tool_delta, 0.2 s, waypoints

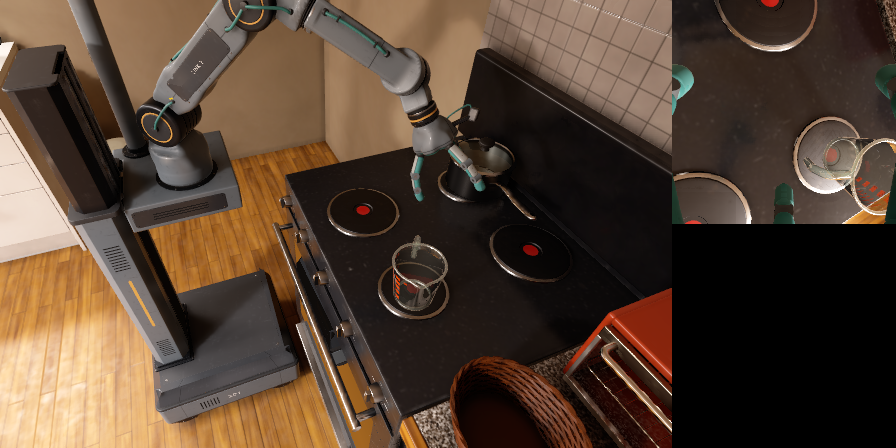R 257 552 714, 49 84 -24, -46 1 -89, 141, tips 0 -78 146, 68 39 147, -67 39 146. Camera 1656, 0 69 72, 100 0 0

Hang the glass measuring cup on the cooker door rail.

R495555503496495522501i500500500m500500500
